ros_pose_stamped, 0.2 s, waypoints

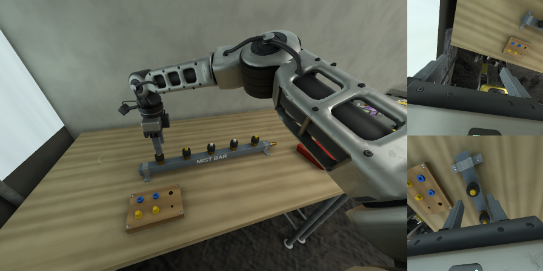R 523 -15 120, 0 0 -100, 98 -19 0, 48. L 380 300 373, 0 0 -100, 0 -100 0, 110. Base. Head -20 34. Camera 123 -30 416, 77 -28 -57, -34 -94 0
right_pose: {position: {x: 0.5233, y: -0.0148, z: 0.1198}, orientation: {x: 0.773, y: 0.635, z: 0.001, w: 0.001}}
right_gripper: {position: 0.0482}
left_pose: {position: {x: 0.3798, y: 0.3000, z: 0.3732}, orientation: {x: 1.000, y: 0.001, z: 0.001, w: 0.000}}
left_gripper: {position: 0.1100}
base: {forward: 0.0000, left: 0.0000, turn_left: 0.000}
head: {pan: -0.352, tilt: 0.602}

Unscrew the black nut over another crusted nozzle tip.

right_pose: {position: {x: 0.5165, y: -0.1003, z: 0.1244}, orientation: {x: 0.805, y: 0.594, z: 0.001, w: 0.001}}
left_pose: {position: {x: 0.3798, y: 0.2995, z: 0.3734}, orientation: {x: 1.000, y: 0.001, z: 0.001, w: 0.000}}
head: {pan: -0.340, tilt: 0.601}
